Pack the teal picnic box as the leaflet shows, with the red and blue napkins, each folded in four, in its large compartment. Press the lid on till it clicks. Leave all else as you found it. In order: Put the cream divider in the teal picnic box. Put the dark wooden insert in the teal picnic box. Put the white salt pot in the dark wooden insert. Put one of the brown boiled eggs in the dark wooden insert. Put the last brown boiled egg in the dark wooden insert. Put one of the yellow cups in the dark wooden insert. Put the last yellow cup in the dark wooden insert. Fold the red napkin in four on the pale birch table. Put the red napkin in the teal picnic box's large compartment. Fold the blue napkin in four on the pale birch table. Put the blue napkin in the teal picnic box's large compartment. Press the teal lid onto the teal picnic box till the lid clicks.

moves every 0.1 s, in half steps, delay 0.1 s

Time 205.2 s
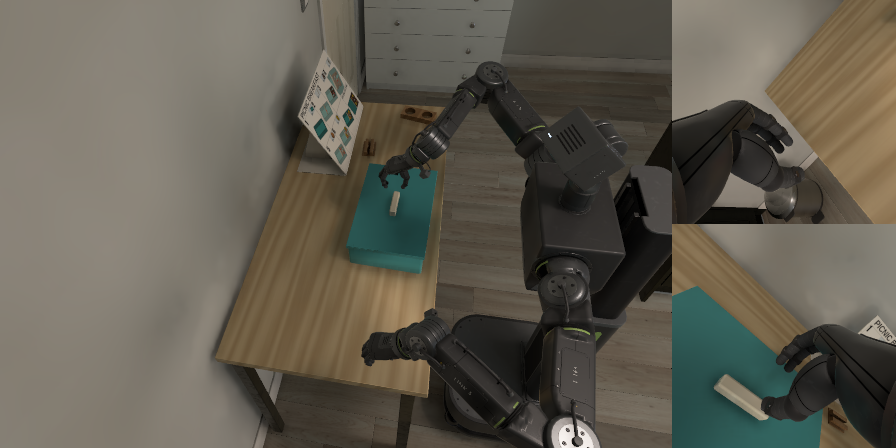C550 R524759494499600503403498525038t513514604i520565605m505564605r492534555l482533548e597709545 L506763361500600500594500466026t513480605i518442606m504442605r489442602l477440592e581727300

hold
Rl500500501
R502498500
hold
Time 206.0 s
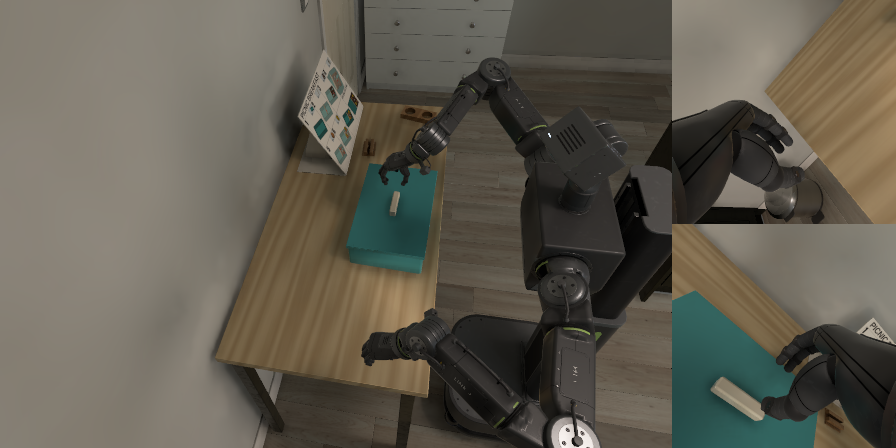C550 R524756494499600503403498525038t513514604i520565605m505564605r492534555l482533550e597706545 L506763361500600500594500466026t513480605i518442606m504442605r489442602l477440592e581727300

hold
hold
hold
hold
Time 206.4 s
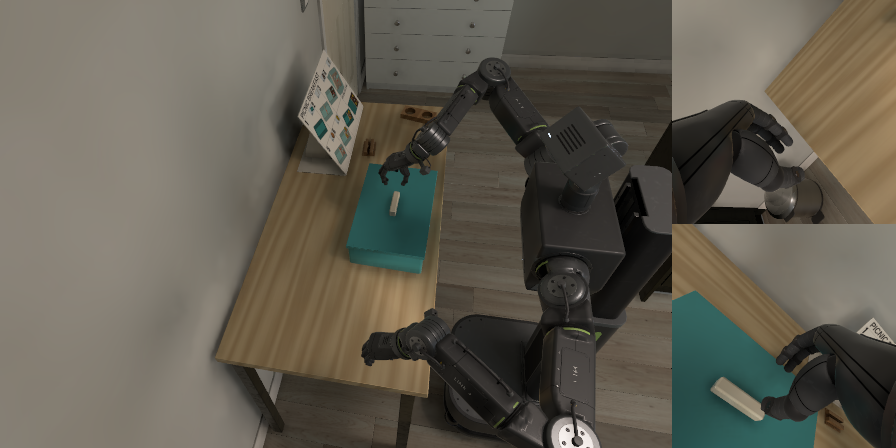C550 R524756494499600503403498525038t513514604i520565605m505564605r492534555l482532550e597706545 L506763361500600500594500466026t513480605i518442606m504442605r489442602l477440592e581727300

done
